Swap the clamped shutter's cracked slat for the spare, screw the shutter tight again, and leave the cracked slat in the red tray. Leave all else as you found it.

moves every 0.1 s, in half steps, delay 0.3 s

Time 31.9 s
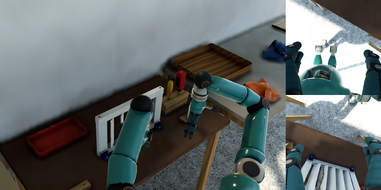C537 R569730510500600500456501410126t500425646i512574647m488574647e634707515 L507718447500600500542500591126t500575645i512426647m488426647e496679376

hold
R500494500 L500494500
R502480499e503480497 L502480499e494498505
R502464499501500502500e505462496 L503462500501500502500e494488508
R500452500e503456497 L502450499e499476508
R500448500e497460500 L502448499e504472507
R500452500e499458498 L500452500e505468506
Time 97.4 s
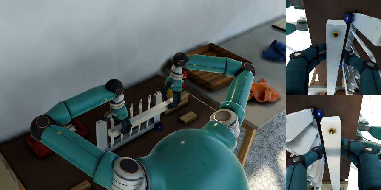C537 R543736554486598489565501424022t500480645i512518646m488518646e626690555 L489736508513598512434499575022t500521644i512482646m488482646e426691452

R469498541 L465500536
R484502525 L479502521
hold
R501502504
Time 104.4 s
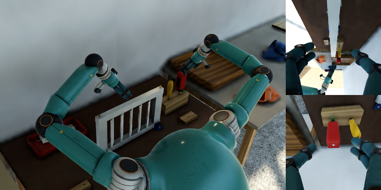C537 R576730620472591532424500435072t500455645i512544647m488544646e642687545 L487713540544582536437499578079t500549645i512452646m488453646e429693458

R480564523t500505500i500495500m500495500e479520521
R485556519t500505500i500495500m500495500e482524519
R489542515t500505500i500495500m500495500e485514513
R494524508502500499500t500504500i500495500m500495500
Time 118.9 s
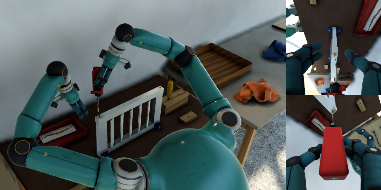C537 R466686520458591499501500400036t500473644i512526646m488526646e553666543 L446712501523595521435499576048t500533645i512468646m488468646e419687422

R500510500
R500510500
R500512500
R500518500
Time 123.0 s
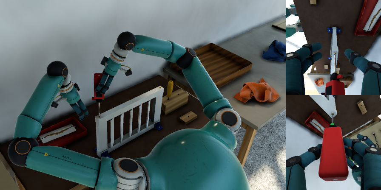C537 R467693519456590499504501400036t500474644i512526646m488527646e555670547 L446712501523595521435499576048t500533645i512468646m488468646e419687422

R498500501500490500500
R498496501500494500500
R500490500
R500490500
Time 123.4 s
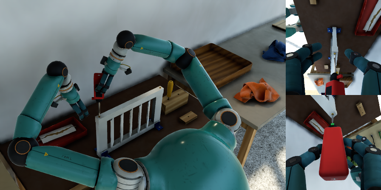C537 R466693519458591497509500400036t500474644i512526646m488526646e555671547 L446712501523595521435499576048t500533645i512468646m488468646e419687422

hold
R500498500
hold
R500496500
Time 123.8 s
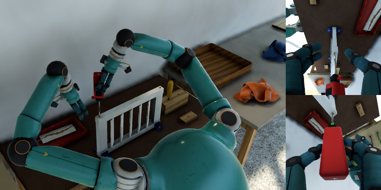C537 R466691519458591496510500401036t500474644i512526646m488526646e555670547 L446712501523595521435499576048t500533645i512468646m488468646e419687422

R502486499
R505474503
R521474521500504500500
R541480541500510500500
R561488561500514500500
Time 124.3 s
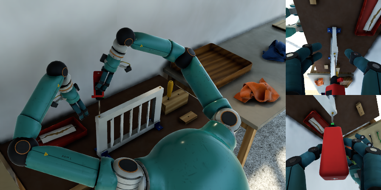C537 R466689519458591496510500401036t500474644i512526646m488526646e554670546 L446712501523595521435499576048t500533645i512468646m488468646e419687422

R572496573500516500500
R576500577500518500500e583508534
R576500577500518500500e582506526
R576500577499518498500e578508522 Le502494496
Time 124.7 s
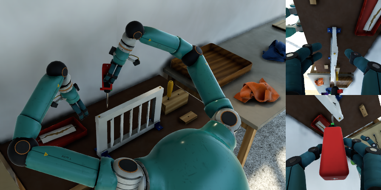C537 R476686530458591499502500400036t500474644i512526646m488526646e562668549 L446712501523595521435499576048t500533645i512468646m488468646e419687422

R577500576499518498500
R576498574500518500500
R575502576500518500500
R574498578500518500500
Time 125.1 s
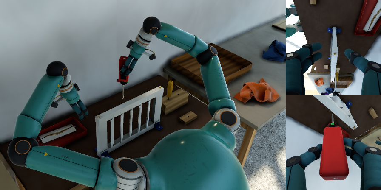C537 R493686547458590505488500401036t500474644i512526646m488526646e580671556 L446712501523595521435499576048t500533645i512468646m488468646e419687422

R576498577500518500500
R575498576500518500500
R575498576502518499500
R575500576500518497500
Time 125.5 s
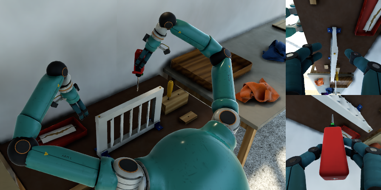C537 R510686564458590510475499403036t500474644i512526646m488526646e596673558 L446712501523595521435499576048t500533645i512468646m488468646e419687422

R575500576500518500500
R576498577500518500500
R577498576500518500500
R575500573500518500500
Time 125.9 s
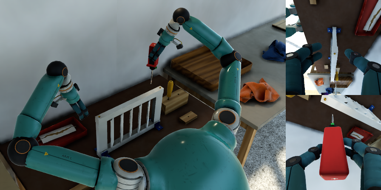C537 R526686581461591516462499407036t500474644i512526646m488526646e608676557 L446712501523595521435499576048t500533645i512468646m488468646e419687422

R575502576502518499500
R570508574502518499500e523498490
R568516571500518500500
R560530562500518500500
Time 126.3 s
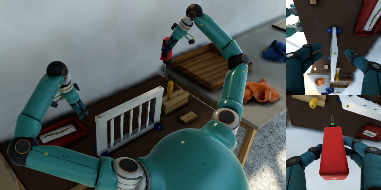C537 R543686598463590521450499413036t500474644i512526646m488526646e617678556 L446712501523595521435499576048t500533645i512468646m488468646e419687422

R553548557502518499500
R545568551502518499500
R538580546501518502500
R535586543501518502500
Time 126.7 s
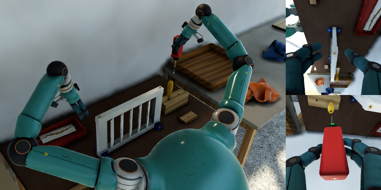C537 R557692613466591525439499421036t500474644i512526646m488526646e621679554 L446712501523595521435499576048t500533645i512468646m488468646e419687422

R533588540500518500500
R525590531500514500500
R517588522500508500500
R509576511502504499500
